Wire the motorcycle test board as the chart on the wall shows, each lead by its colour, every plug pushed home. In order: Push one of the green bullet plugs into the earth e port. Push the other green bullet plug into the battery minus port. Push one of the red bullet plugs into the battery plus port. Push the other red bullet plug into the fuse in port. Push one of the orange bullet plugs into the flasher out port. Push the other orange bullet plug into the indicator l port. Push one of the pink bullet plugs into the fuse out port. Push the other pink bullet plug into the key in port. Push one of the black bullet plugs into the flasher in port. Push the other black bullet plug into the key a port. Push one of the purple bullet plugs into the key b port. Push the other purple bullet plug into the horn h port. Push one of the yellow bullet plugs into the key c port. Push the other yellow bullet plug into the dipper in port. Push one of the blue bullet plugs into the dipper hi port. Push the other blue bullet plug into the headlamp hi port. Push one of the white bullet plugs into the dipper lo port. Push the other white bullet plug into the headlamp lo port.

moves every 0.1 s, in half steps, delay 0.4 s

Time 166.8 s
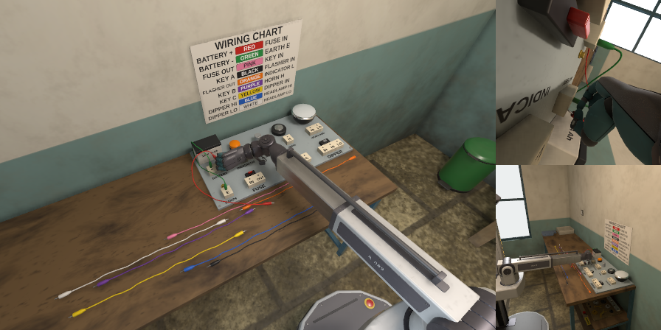C550 R464694423421536549447500415000t518541603i520553602m507533577r492530570l483531562e531671403

Rm499501503
Rm500501503r499500502l501500503
Rm500501502l501501503
Rm500500502
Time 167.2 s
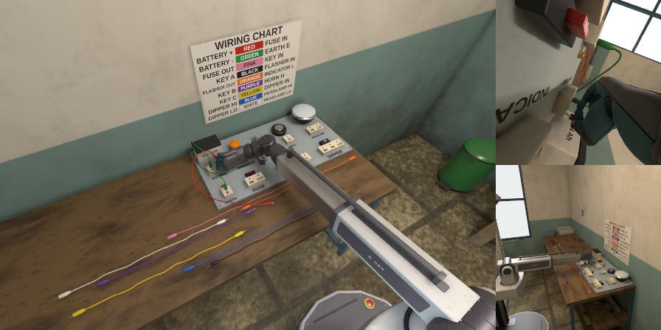C550 R464694423421536549447500415000t518542603i520553602m507532574r492529566l483531559e531671402

hold
Rm500500501
Rr500500499
hold
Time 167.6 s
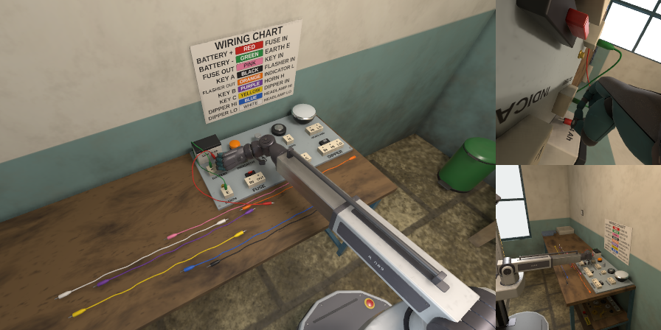C550 R464694423421536549447500415000t518541603i520554603m507533577r492530569l483531562e531671402

hold
Rr500500499
hold
hold
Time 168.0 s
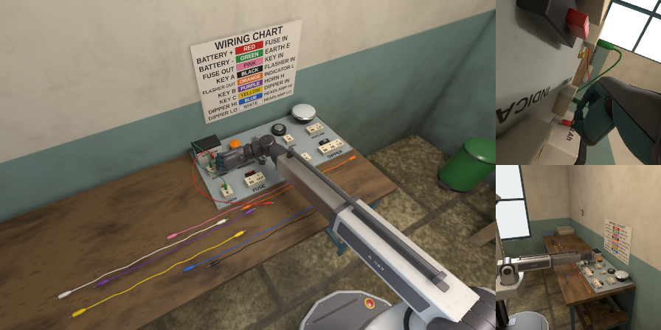C550 R464694423421536549447500415000t518541603i520554603m507533578r492530570l483531563e531671402

hold
hold
Rt500499500i500500499m500501502r500500501l501500502
Rt500495501i499506501m500501503r500501503l501500504
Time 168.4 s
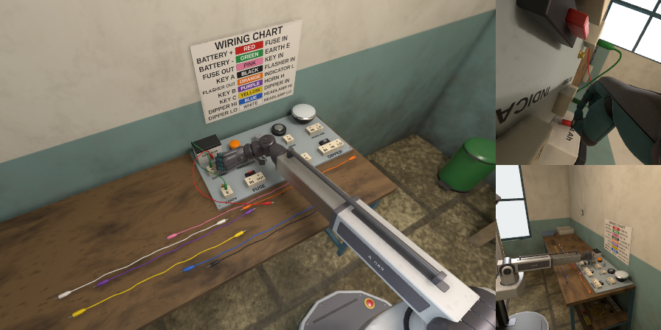C550 R464694423421536549447500415000t518541603i520554603m507533578r492530570l483531563e531671402

Rt500491502i499510502r499501507l500501506
Rt500491501i499509502m500501503r499500505l500501505
Rm500501503r499501503l499502504
Rm499501503l500501502
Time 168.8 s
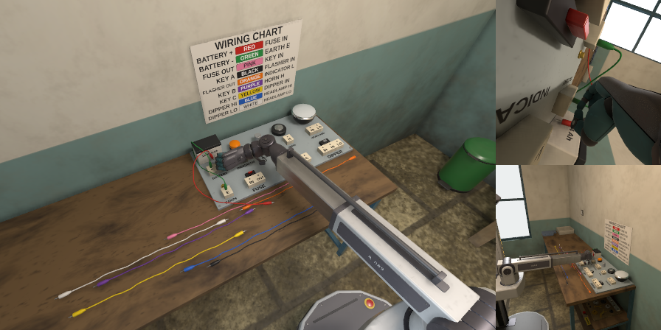C550 R464694423421536549447500415000t517541603i520554603m507534579r492530571l483531564e531671402

Rm499501503l500501502
Rm500501503
R510494496497500497500
R523486489496500493500m500501502l500500501
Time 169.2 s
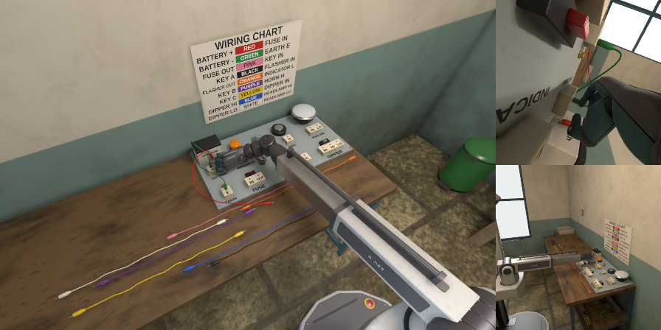C550 R464694423421536549447500415002t517532604i518564605m507535583r491531578l482532569e531671402

R531462483490500482500
R534438480483500472500
R528426486479500468500
R518428493480500469500
R507452499487500479500
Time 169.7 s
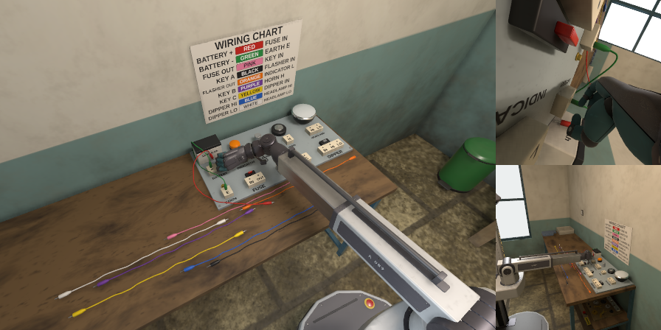C550 R466693423421538549447500415004t518531604i518564605m507536586r491532578l482533570e533669401

R503480500494500492500
hold
hold
hold
